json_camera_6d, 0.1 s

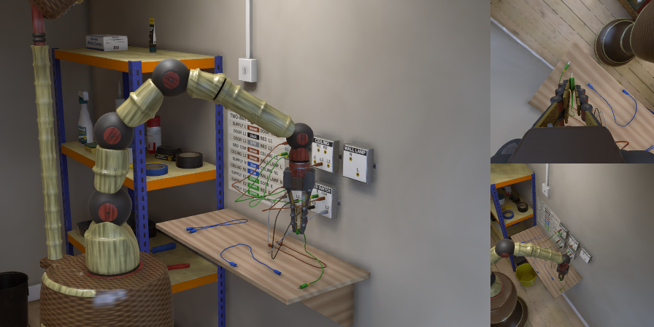R 164 191 2006, 1 98 21, -98 -4 22, 10. Base. Camera 854, 0 -97 -24
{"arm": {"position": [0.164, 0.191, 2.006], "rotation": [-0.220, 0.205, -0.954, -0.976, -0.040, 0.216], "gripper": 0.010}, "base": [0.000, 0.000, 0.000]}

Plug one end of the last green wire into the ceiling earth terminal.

{"arm": {"position": [0.164, 0.147, 2.000], "rotation": [0.110, 0.199, -0.974, -0.994, 0.038, -0.104], "gripper": 0.000}, "base": [0.000, 0.000, 0.000]}
